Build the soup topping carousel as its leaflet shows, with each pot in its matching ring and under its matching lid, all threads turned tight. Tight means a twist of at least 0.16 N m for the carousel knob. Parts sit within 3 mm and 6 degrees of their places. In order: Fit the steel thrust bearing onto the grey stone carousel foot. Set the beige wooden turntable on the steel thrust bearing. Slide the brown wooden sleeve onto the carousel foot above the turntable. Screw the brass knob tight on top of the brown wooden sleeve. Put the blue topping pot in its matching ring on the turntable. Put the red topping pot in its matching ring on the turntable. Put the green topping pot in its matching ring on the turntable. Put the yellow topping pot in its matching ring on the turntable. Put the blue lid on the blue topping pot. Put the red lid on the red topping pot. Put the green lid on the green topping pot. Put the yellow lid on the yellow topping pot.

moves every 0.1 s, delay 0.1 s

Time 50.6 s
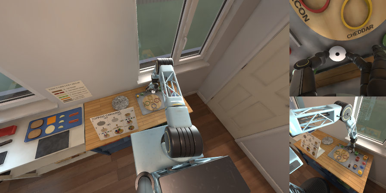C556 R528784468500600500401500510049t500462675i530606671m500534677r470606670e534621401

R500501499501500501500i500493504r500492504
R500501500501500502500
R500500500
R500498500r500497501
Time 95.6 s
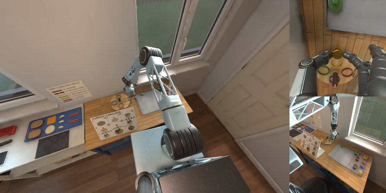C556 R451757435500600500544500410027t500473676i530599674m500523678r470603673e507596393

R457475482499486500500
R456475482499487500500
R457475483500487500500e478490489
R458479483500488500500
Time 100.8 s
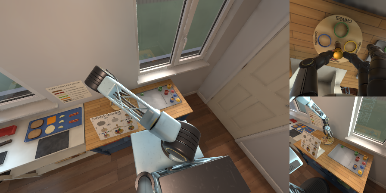C556 R418751421500600500593500537027t500475676i530595677m500525678r470603674e439599342

R499498499500548500500e486513481
R500498499500547500500
R500498498501547500500e487514483
R500499498500548500500e482526474
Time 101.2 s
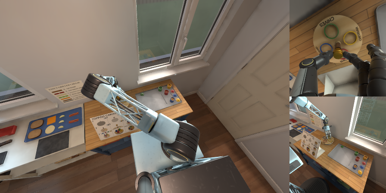C556 R418751421500600500595500470027t500474676i530595677m500525678r470603674e434605335

R499499498500549500500e477540464
R499499499500540500500e481539466
R499498499501522500500
hold
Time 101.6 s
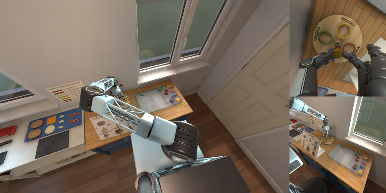C556 R418751421501600500564499424027t500474676i530595677m500524678r470603674e428616326

hold
R499499499
Rt500507497m500488496r500504497
Rt500503499m500495499r500502499
R499499499500497501500t500499500m500501500r500501500
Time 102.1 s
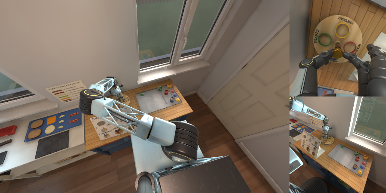C556 R418750421501600500560500420027t500474676i530595677m500524678r470603674e427618324

R499499499500495501500
R500499499500492500500t500499500
R502500500500479499500t500499500m500500499r500499500e507483513
R502501500499463499500t500497500i500504498m500502500r500502499e517466529
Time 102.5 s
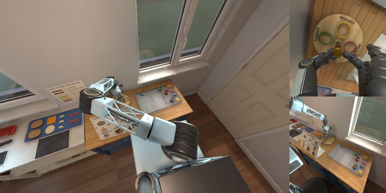C556 R417750420500600500564500423030t500472676i530595677m500526678r470603673e427617324

R502500501499452500500t500496500m500504500r500501500e527454542
R502500501499449500500e534455547
R500498500500449500500t500498500i500511494r500508494e533463541
R499498500500449500500i500517490r500510493
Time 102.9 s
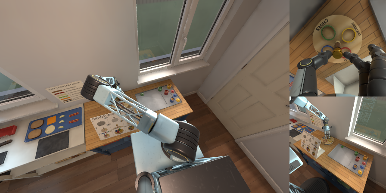C556 R418751420501600500596499473036t500469676i530598675m500528678r470604673e436602339

R499499499500449500500i500518488r500511492
R500500499499449500500i500516489r500513490
R500500500499449500500i500511492r500511491
R501499501499448500500
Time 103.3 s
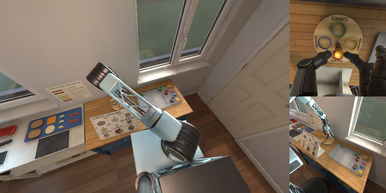C556 R418750420501600500585499552038t500468676i530620661m500529678r470618663e446593350

R501500500500447500500i500502498r500504496
R501500499499446500500i500502498r500502498
R501500500499446500500
R501499501499446500500i500504496
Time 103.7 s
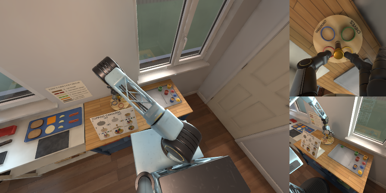C556 R418750420500600500535500594038t500468676i530621660m500529678r470624658e451591356

R501500500500445500500
R500500500500444500500
R500500500499444500500i500504496
R501500500499444500500
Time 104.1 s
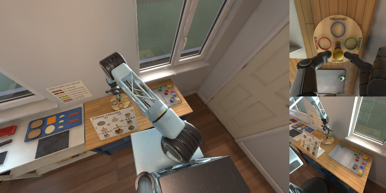C556 R418750421500600501459500591038t500468676i530621660m500529678r470624657e459589363

R501500500499444500500
R501500499499444500500
R500500500500444500500
R501500500500444500500
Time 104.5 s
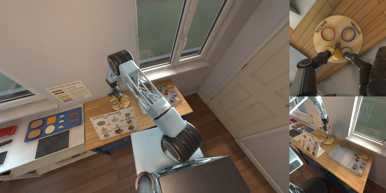C556 R418750420500600500406500534038t500468676i530621660m500529678r470624657e467589370

R500500500499444500500
R501500500499445500500e519505515
R501500501500446500500
R500500500500446500500
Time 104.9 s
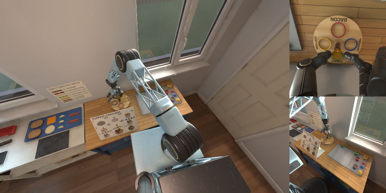C556 R418751420500600500414500448038t500468676i530621660m500529678r470624657e477591378

R500500499500447500500
R500500500499447500500
R501500500499448500500
R500501500499449500500
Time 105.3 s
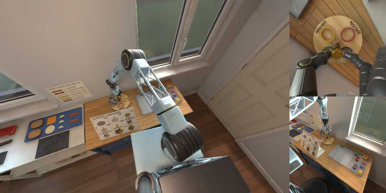C556 R418750420500600500474500404038t500468676i530621660m500529678r470624657e485595384

R500500500500450500500
R500500500500451500500
R501501499500452500500e527516515
R500501499499453500500e538529521
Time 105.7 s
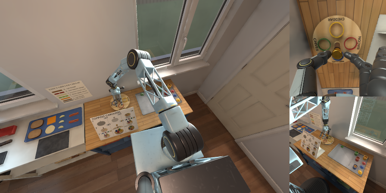C556 R418751420501600500535500406038t500468676i530621660m500529678r470624657e490597387

R501500501499467500500e533526517
R500499502500485501500
hold
hold
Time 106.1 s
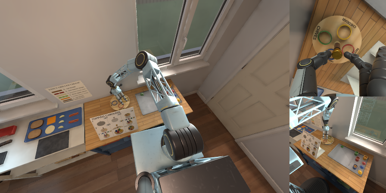C556 R418750421500600500574500433038t500468676i530621660m500529678r470624657e501606393

hold
hold
Rt500502500i500503497m500499500
R500500499t500505500m500495500
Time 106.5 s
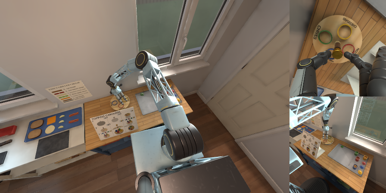C556 R418750421500600500574500432038t500468676i530621660m500529678r470624657e501605393

Rt500506500
R500501500t500505500m500495500
Rt500500499m500495500
Rt500502499m500498499
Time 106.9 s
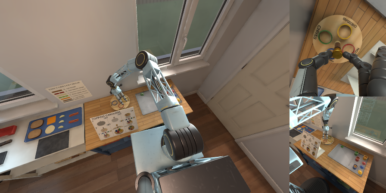C556 R417750421500600500574500432030t500472676i530620661m500525678r470624657e501605393

Rt500506498i500503497m500493497r500498502
Rt500510498i500499501m500488496r500493506
Rt500512497i500495504m500486495
Rt500511497i500493506r500492506
Rt500510497i500492506r500492506
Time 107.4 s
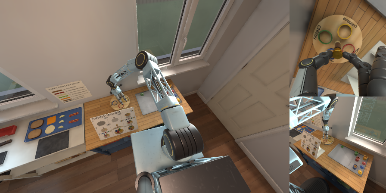C556 R418751421500600500574500432027t500473676i530618663m500524678r470619662e501606393

R501500500500501500500i500493505r500492506
R501500499500503500500r500492505
R501500499500518500500r500492505e484486492
R501500499500536500500i500501499r500492505e466473482
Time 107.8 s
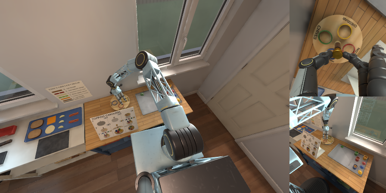C556 R418751421500600500571500430027t500473676i530607671m500523677r470608669e499604392

R501500500500547500500m500487496r500492505e463474480
R501499500500550500500r500492504
R501500500500551500500
R502500500500552499500
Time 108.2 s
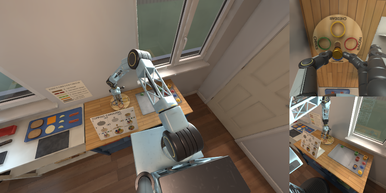C556 R418751421499600500524500403027t500473676i530604673m500523677r470600674e490597387

R502499499500553499500i500504497r500497501
R502500499500553500500
R502499499500553500500
R502499498500553500500
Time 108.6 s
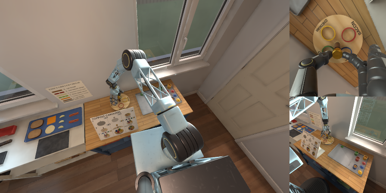C556 R418751421500600500453500412027t500473676i530602674m500523677r470596676e482593381

R502500498500554500500
R502499498500556500500
R501499497500557500500
R501499497500558500500
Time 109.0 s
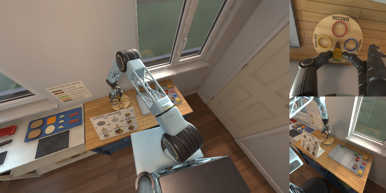C556 R418751421499600500405500468027t500473676i530602674m500524678r470595676e474591376

R500499497500558500500
R500499497500558500500
R500499497500558500500
R499499497500558500500
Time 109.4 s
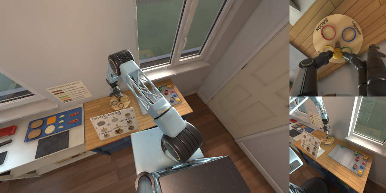C556 R418751421500600500417500555027t500474676i530602674m500524678r470595676e464589367

R499499498500558500500
R499499498500558500500
R498499498500558500500
R498499498500557500500
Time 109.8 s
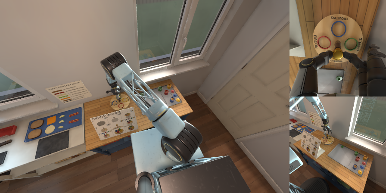C556 R418751421500600500473500596027t500474676i530602674m500524678r470595676e458590362

R498499499500556500500
R498498499500555501500
R498498499501555501500
R498498499501555500500m500484495
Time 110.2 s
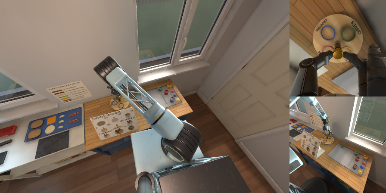C556 R418751421500600500549500587027t500474676i530602674m500525678r470595676e451592355

R498498499500554500500
R498498500500552500500
R499498500500551500500
R499498500501551500500e483511481
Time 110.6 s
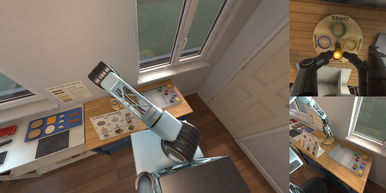C556 R418751420500600500595500530027t500475676i530602674m500525678r470595676e444595348

R499499500501550500500
R500499499500550500500e481517477
R500499499500550500500e474528466
R500499499501551500500e469540457
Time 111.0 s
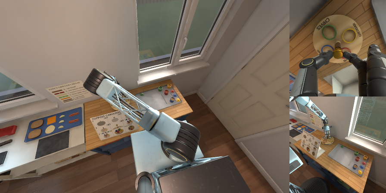C556 R418751421500600500592500460027t500474676i530602674m500524678r470595676e438600341

R499498499501540500500e476536464
R499498500500521500500
R500498500500506500500
R501499500
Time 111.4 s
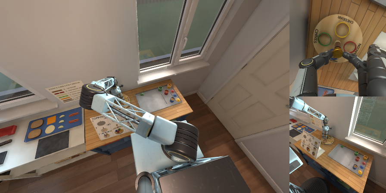C556 R418751421500600500558500419026t500474676i530602674m500523678r470595676e429613328

hold
Rt500507498i500505497m500489496
R501499500500498500500t500502499i500502499m500496499
R500499500500497500500t500499500i500501500m500501500
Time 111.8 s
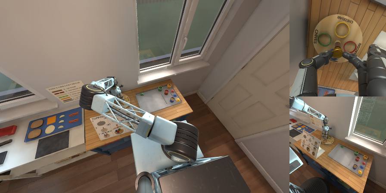C556 R418751420500600500558500418027t500474676i530602674m500524678r470595676e429613328

R500499500500496500500i500499500
R501499500500492500500t500499500m500501500
R502500500500475500500t500499500e511480518
R502501500500458500500t500497500i500505497m500503500r500505497e524463536
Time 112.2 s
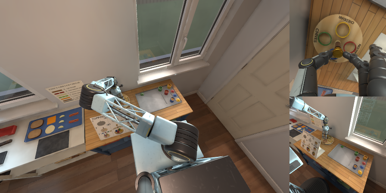C556 R418751420500600500563500422030t500472676i530601674m500525678r470595676e429612328

R501499501500450500500t500496500m500504500e531458542
R500498501500449500500i500504498r500505498
R499498499500450500500t500499500i500509494r500512494
R499500498499451500500i500514490r500514492
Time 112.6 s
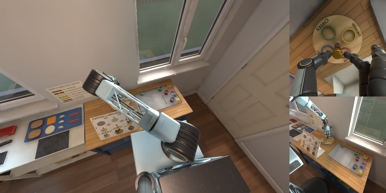C556 R418751421500600501597500475037t500469676i530606671m500529678r470600673e438599342

R501500500499451500500i500514489r500516489
R501500501499450500500i500510492r500514490
R500500500500449500500i500505495r500510492
R500499499500447500500r500507495
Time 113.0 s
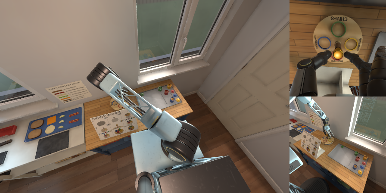C556 R418751420500600500590500544038t500469676i530619662m500529678r470617663e444595349

R501499500500447500500i500505496
R501500500499446500500
R501500500499446500500
R500500500499445500500i500505496
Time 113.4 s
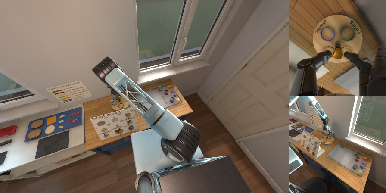C556 R418751420500600500535500594038t500469676i530621661m500529678r470624657e451591356

R501499500500445500500
R501500500500444500500i500502498
R500500500499444500500r500500499
R501501500499444500500
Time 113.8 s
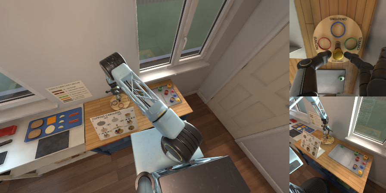C556 R418751421500600501458499591038t500469676i530625657m500529678r470624657e459589363

R501500500499444500500r500501499
R501500500500443500500
R500500500500443500500
R501500500499444500500
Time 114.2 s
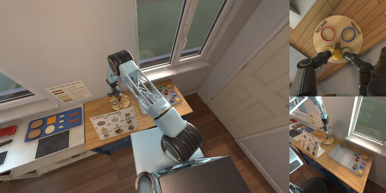C556 R418751421500600500406500533038t500469676i530625657m500529678r470625656e467589370

R501500500499444500500
R501500500500445500500e517504513
R500500500500446500500
R499500500500446500500
